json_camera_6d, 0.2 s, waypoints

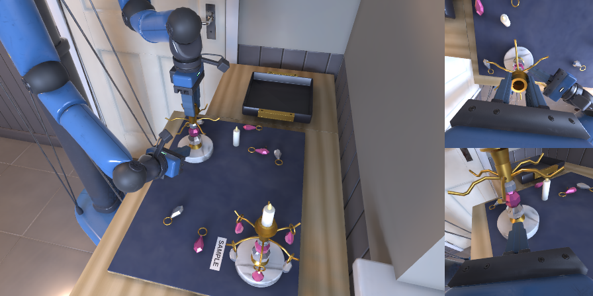R -108 10 859, 46 -24 85, 86 35 -37, 0. L -83 -112 803, 1 71 70, -27 68 -68, 31. Base. Camera 668, 0 -71 -71
{"right": {"position": [-0.108, 0.010, 0.859], "rotation": [0.211, -0.903, -0.373, 0.861, 0.353, -0.367], "gripper": 0.000}, "left": {"position": [-0.083, -0.112, 0.803], "rotation": [0.962, 0.185, -0.201, -0.273, 0.677, -0.683], "gripper": 0.031}, "base": [0.000, 0.000, 0.000]}

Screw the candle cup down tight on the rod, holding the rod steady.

{"right": {"position": [-0.121, 0.016, 0.834], "rotation": [0.219, -0.907, -0.358, 0.863, 0.352, -0.363], "gripper": 0.000}, "left": {"position": [-0.069, -0.110, 0.803], "rotation": [0.961, 0.187, -0.202, -0.275, 0.678, -0.682], "gripper": 0.048}, "base": [0.000, 0.000, 0.001]}
